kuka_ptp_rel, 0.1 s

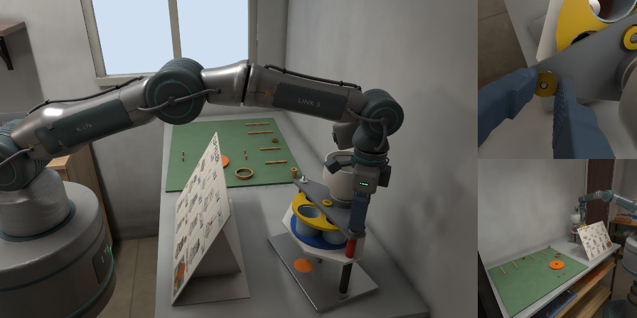R joints 13 63 39 -1 78 19, 769 -167 231, -1 -1 -100, 52 86 -1, 24. Torso joints 243. Base. Camera 424 -747 733, 12 86 -49, 99 -15 -1

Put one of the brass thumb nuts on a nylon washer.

PTP_REL {A1 0.00, A2 -0.04, A3 0.07, A4 0.00, A5 -0.03, A6 0.00}
GRIP(39.3)
